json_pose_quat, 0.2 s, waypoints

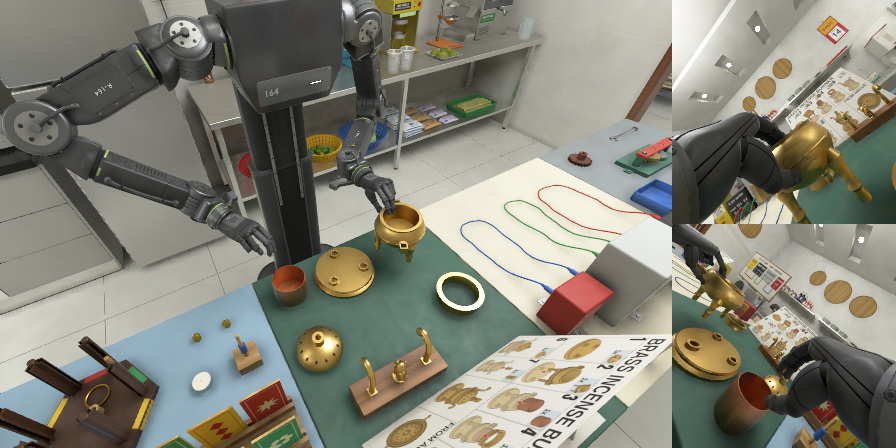R 334 -213 133, 45 26 -86, 74 43 52, 31, tips 13 17 105, 20 61 106, 5 61 105, -8 34 56, -18 32 50. L 379 110 139, 76 5 -65, -65 -4 -76, 25, tips 13 -18 104, 19 -58 104, 6 -54 105, -9 -36 47, -18 -35 43. Base. Camera 872 -298 705, -64 33 -69, 49 87 -4
{"right": {"position": [0.334, -0.213, 0.133], "rotation": [0.133, 0.480, 0.836, 0.232], "gripper": 0.031, "thumb": [0.013, 0.017, 0.105], "index": [0.020, 0.061, 0.106], "middle": [0.005, 0.061, 0.105], "ring": [-0.008, 0.034, 0.056], "little": [-0.018, 0.032, 0.050]}, "left": {"position": [0.379, 0.110, 0.139], "rotation": [0.304, -0.662, 0.622, -0.286], "gripper": 0.025, "thumb": [0.013, -0.018, 0.104], "index": [0.019, -0.058, 0.104], "middle": [0.006, -0.054, 0.105], "ring": [-0.009, -0.036, 0.047], "little": [-0.018, -0.035, 0.043]}, "base": [0.000, 0.000, 0.000]}

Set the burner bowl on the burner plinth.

{"right": {"ring": [-0.008, 0.034, 0.055]}, "left": {"position": [0.376, 0.090, 0.147], "rotation": [0.277, -0.595, 0.682, -0.323], "gripper": 0.010, "thumb": [0.017, -0.052, 0.091], "index": [0.018, -0.048, 0.102], "middle": [0.004, -0.041, 0.098], "ring": [-0.009, -0.036, 0.046]}}
